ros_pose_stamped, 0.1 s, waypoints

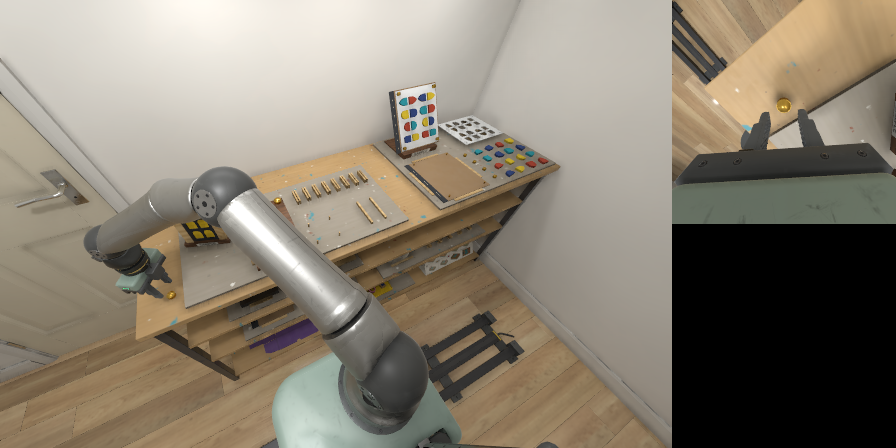R 516 421 60, 0 0 -100, 86 -51 0, 37. Base. Camera 2 116 726, 58 -29 -76, -44 -90 0
pose: {position: {x: 0.5165, y: 0.4214, z: 0.0602}, orientation: {x: 0.869, y: 0.494, z: -0.001, w: 0.001}}
gripper: {position: 0.0368}
base: {forward: 0.0000, left: 0.0000, turn_left: 0.000}

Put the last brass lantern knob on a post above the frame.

pose: {position: {x: 0.5160, y: 0.4227, z: 0.0472}, orientation: {x: 0.870, y: 0.493, z: 0.001, w: -0.001}}
